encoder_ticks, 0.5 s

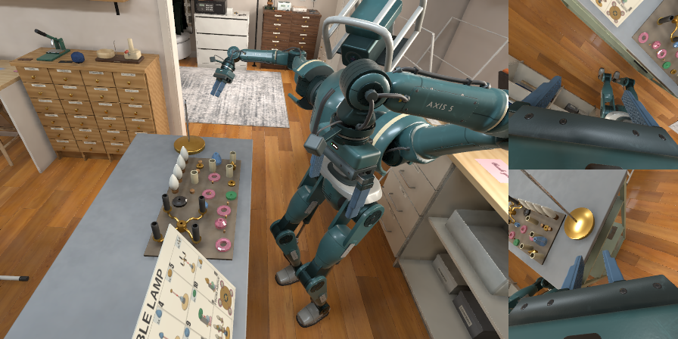R joints 94 115 -94 86 -55 68 -46, 306 -620 184, 58 30 -76, 23 -95 -21, 35. L joints -8 129 29 100 132 -98 26, 370 348 402, 0 0 -100, 0 -100 0, 110. Torso joints 442. Base. Camera 688 653 763, -34 -71 -62, -92 40 5
3113,3361,975,3024,1418,2827,1521,35,1953,3519,2375,3181,3545,937,2341,110,442,0,0,2048

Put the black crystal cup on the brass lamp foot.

3121,3201,1009,3223,1252,2901,1949,35,1953,3518,2375,3183,3544,938,2341,110,443,0,0,2048
